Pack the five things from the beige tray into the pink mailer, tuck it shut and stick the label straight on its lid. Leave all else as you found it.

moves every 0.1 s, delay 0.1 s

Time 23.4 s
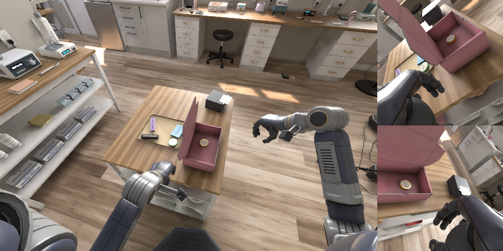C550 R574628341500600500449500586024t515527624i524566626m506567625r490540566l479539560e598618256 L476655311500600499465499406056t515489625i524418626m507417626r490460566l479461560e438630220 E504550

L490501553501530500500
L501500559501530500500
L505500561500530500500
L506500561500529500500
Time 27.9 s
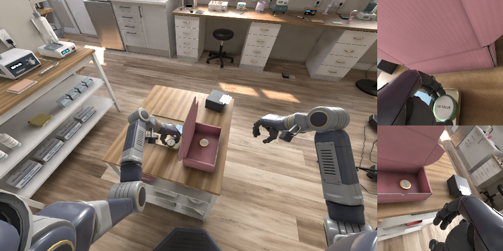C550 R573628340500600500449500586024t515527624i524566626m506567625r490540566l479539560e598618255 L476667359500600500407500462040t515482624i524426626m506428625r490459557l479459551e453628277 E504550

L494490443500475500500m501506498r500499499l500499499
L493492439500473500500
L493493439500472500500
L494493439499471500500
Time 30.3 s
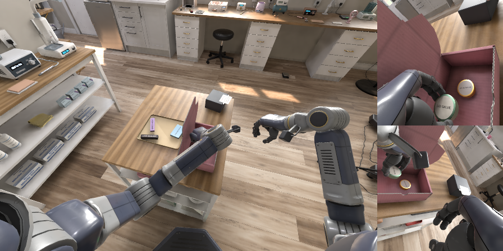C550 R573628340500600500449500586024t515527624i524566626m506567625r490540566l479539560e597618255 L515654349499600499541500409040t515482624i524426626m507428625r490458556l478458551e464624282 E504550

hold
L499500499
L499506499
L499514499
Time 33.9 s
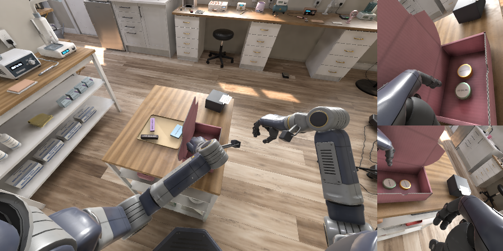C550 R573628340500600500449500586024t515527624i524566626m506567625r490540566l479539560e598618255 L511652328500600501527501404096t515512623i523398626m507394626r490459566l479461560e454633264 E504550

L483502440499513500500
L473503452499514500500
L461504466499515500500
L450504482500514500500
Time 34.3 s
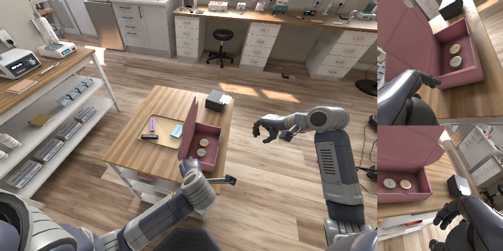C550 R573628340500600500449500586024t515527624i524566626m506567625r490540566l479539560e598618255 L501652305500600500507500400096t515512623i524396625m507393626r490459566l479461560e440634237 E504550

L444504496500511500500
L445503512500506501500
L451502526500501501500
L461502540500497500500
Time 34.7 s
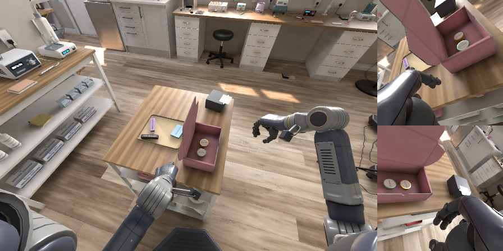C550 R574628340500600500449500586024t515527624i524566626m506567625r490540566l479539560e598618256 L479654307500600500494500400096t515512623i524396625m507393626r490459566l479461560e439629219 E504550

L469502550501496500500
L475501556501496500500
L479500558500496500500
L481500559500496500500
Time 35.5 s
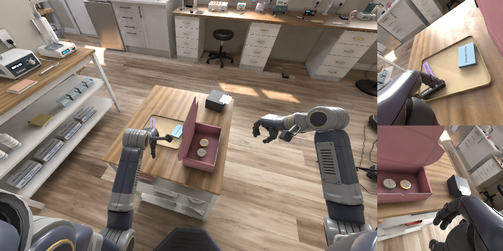C550 R573628340500600500449500586024t515527624i524566626m506567625r490540566l479539560e598618255 L458655356500600499505499400096t515512623i524396625m507393626r490459566l479461560e449634262 E504550

L481500560501496500500
L481500559501496500500
L482501558501496500500
L485505551501497501500
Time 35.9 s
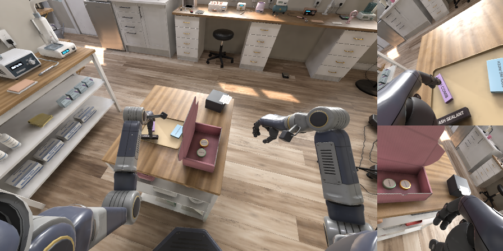C550 R573628340500600500449500586024t515527624i524566626m506567625r490540566l479539560e598618255 L451655379501600499509499400096t515512623i524396625m507393626r490459566l479461560e449628279 E504550

L488511540501498501500
L492514523
L497514509
L500510501
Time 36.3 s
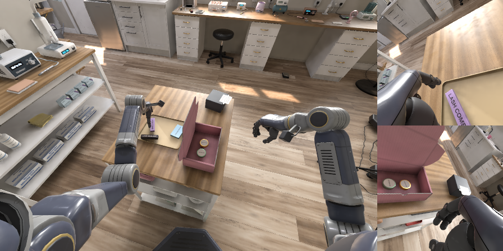C550 R573628340500600500449500586024t515527624i524566626m506567625r490540566l479539560e598618255 L445660397500600499512499401096t515512623i524396625m507393626r490459566l479461560e448618294 E504550

L500503499501499500500
hold
hold
hold
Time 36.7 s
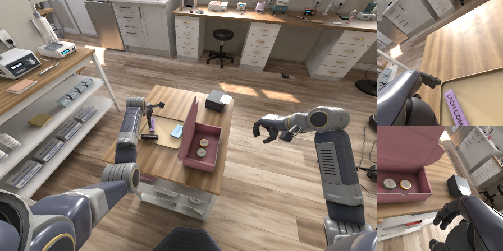C550 R573628340500600500449500586024t515527624i524566626m506567625r490540566l479539560e598618255 L445662398500600500513500401096t515512623i524396625m507393626r490459566l479461560e448618294 E504550

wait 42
L500500499
L500504499
L500508499
L500515499
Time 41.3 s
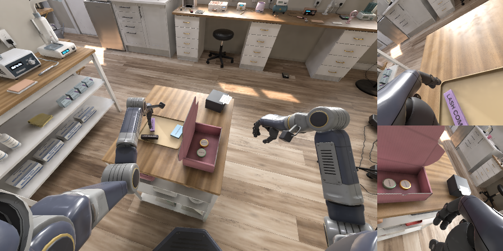C550 R573628340500600500449500586024t515527624i524566626m506567625r490540566l479539560e598618255 L446663398500600500513500401096t515512623i524396625m507393626r490459566l479461560e448618294 E504550

L500521499
L500520498
L500515498
L500508499
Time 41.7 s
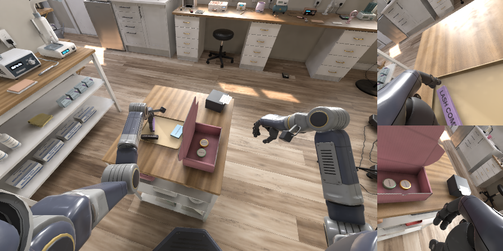C550 R573628340500600500449500586024t515527624i524566626m506567625r490540566l479539560e598618255 L446671398500600500513500401096t515512623i524396625m507393626r490459566l479461560e448618293 E504550

L500504499
hold
hold
Lt500491502i500504501m500504500
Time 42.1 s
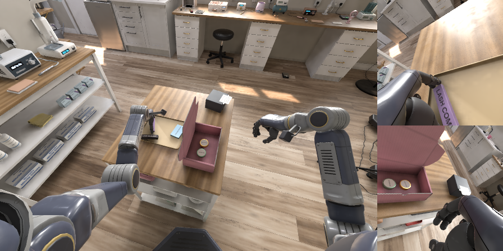C550 R573628340500600500449500586024t515527624i524566626m506567625r490540566l479539560e598618255 L446673398500600500513500401096t515512623i524396625m507393626r490459566l479461560e448618293 E504550

Li500505501m500505500
Lt499496501i500499500
Lt500497501m500504500
Lm500504500
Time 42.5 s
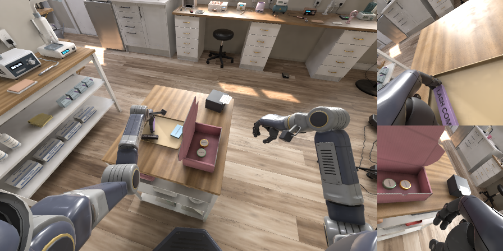C550 R573628340500600500449500586024t515527624i524566626m506567625r490540566l479539560e598618255 L446673398500600500513500401096t515510623i524398625m507398626r490459566l479461560e448618293 E504550

Lt500493502i500501500m500501500
Lt500487502i500504501m500503500r500500498l500500498
Lt500481503i500506502m500506501r500500497l501500497
Lm500507501
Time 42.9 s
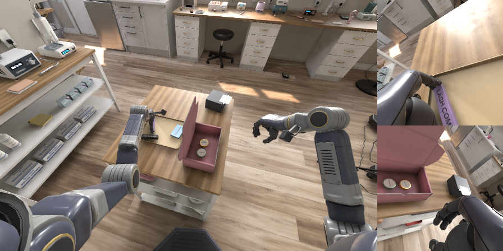C550 R573628340500600500449500586024t515527624i524566626m506567625r490540566l479539560e598618255 L446673398500600500513500401095t515508624i524398626m507398625r490459564l479461558e448618293 E504550

Li499506502r500500497l501499497
Li499507502r500500497
Lr500500497l500500498
Lr500500497l500500498
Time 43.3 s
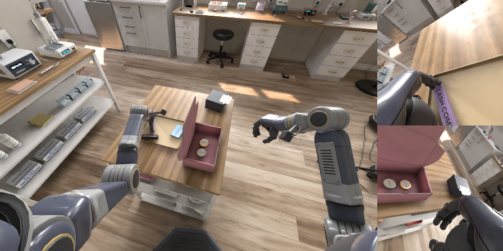C550 R573628340500600500449500586024t515527624i524566626m506567625r490540566l479539560e598618255 L446673398500600500513500401095t515508624i524398625m507398626r490460560l479460555e448618293 E504550

L499499499
L499494498r500499497l500499498
L501489495
L504484484500502500500
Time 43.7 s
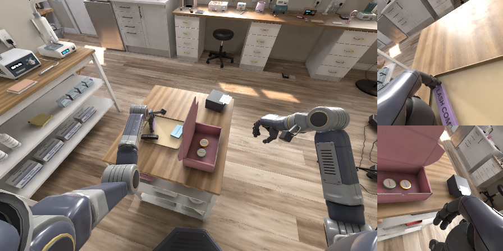C550 R573628340500600500449500586024t515527624i524566626m506567625r490540566l479539560e598618255 L446671397500600500513500401095t515508624i524398625m507398626r491459557l479459552e448619292 E504550

L508482470500504500500r499499499l500499499
L513487456500505500500
L516492446500507500500
L517495440500508500500
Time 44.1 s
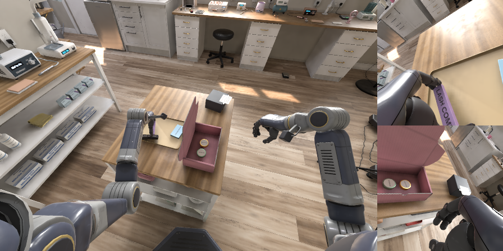C550 R573628340500600500449500586024t515527624i524566626m506567625r490540566l479539560e598618255 L451665380500600501506501400095t515508624i524398625m507398626r490458556l478458551e449629277 E504550

L518495438499508500500
L517496439499507500500
L517496441499507500500
L517496441499508499500
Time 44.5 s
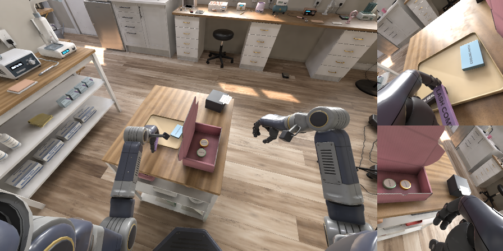C550 R573628340500600500449500586024t515527624i524566626m506567625r490540566l479539560e598618255 L458663354499600501495501400095t515508624i524398625m507398626r490458556l478458551e448635254 E504550

L518495441499508499500
L518496439499507500500
L518496439499507500500
L519495440499508500500
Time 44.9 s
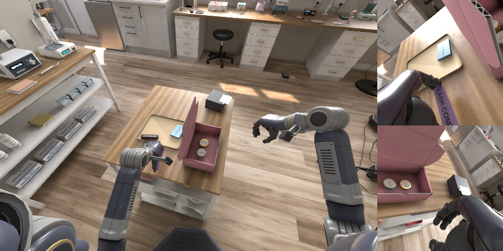C550 R573628340500600500449500586024t515527624i524566626m506567625r490540566l479539560e598618255 L465662331500600501485501401095t515508624i524398625m507398626r490458556l478458551e446635236 E504550

L521495443499509500500
L528494450500510500500
L537493458500510499500
L546489470499508499500
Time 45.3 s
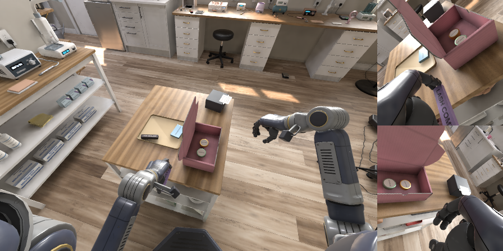C550 R573628340500600500449500586024t515527624i524566626m506567625r490540566l479539560e598618256 L479658307500600501470501405095t515508624i524398625m507398626r490458556l478458551e439627213 E504550

L551486481499505500500
L550484497500501500500
L546486513500499500500
L539490530499498500500
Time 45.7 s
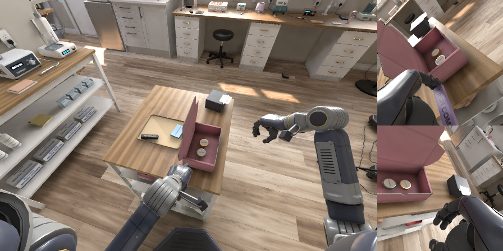C550 R573628340500600500449500586024t515527624i524566626m506567625r490540566l479539560e598618256 L500652305500600501467501406095t515508624i524398625m507398626r490458556l478458551e440633230 E504550

L533495542499498499500
L530498550500498499500
L529499553
L528499554500499499500t501485503i500508502m499508501r500499499
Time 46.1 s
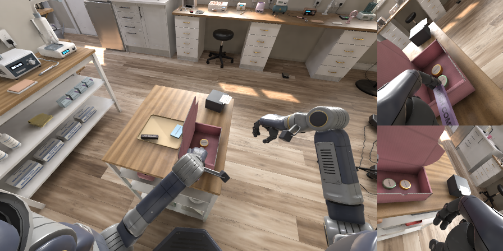C550 R573628340500600500449500586024t515527624i524566626m506567625r490540566l479539560e598618255 L514651325499600500469500405095t515508624i524398625m507398626r490458556l478458551e449634259 E504550

L527499553500498499500
L525501548501498499500
L521505541
L514507526
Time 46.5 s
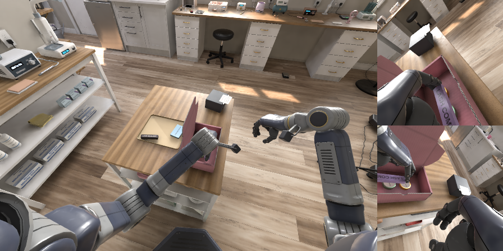C550 R573628340500600500449500586024t515527624i524566626m506567625r490540566l479539560e597618255 L526652346499600500472499404095t515508624i524398626m506399626r490457556l478458551e457627278 E504550

L506507512
L501505504
L499501500
hold
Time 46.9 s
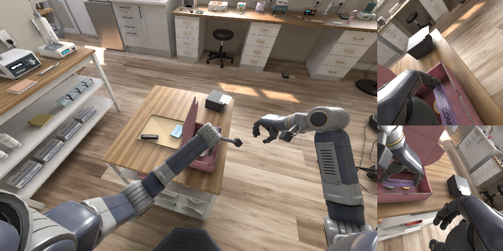C550 R573628340500600500449500586024t515527624i524566626m506567625r490540566l479539560e598618255 L528654350500600500472500404095t515508624i524398626m506399626r490457556l478458551e459626280 E504550

hold
L499507500
L499516499500499500500
L499528499
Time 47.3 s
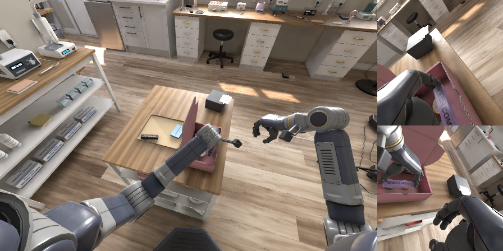C550 R573628340500600500449500586024t515527624i524566626m506567625r490540566l479539560e598618255 L527657350500600500472500404095t515508624i524398626m506399626r490457556l478458551e459626280 E504550

L499535499
L498532498t499484502i500507502m500507500
L498523499
L499514499
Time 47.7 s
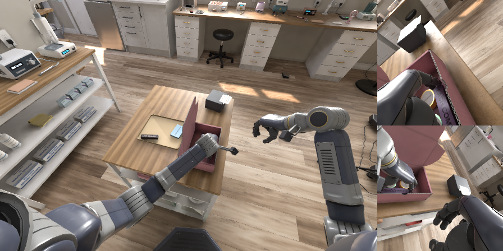C550 R573628340500600500449500586024t515527624i524566626m506567625r490540566l479539560e598618255 L527671350500600500472500404095t514508624i524398626m506398626r490457556l478458551e458628277 E504550

L499507499t500488502i500506501m500505500
L499502499t500496501i500502500m500502500
L499500499t501500500i500499499m500499500
Lt501501500i500497499m500497500
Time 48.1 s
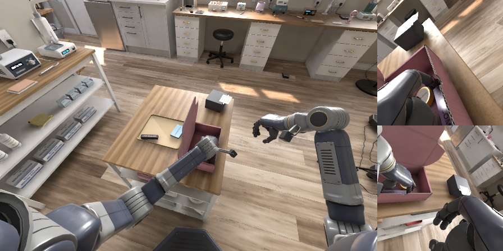C550 R573628340500600500449500586024t515527624i524566626m506567625r490540566l479539560e598618255 L527673350500600500472500404096t514510623i524399626m506399626r490457556l478458551e457628276 E504550

Lt501501500m500496500
hold
Lm500499500
Li500497499
hold
Li500496499
Li500498499
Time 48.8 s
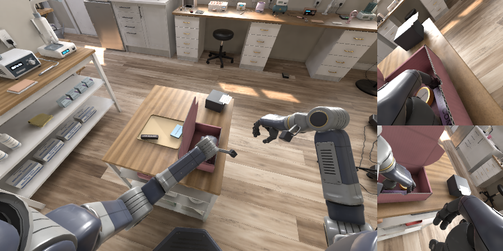C550 R573628340500600500449500586024t515527624i524566626m506567625r490540566l479539560e598618255 L527673350500600500472500404096t515512623i524397625m506395626r490457556l478458551e457628276 E504550

Lt500501500r500501501l500501501
Lr500501502
Li500499500m500499500r500501504l501503503
Ll501501505
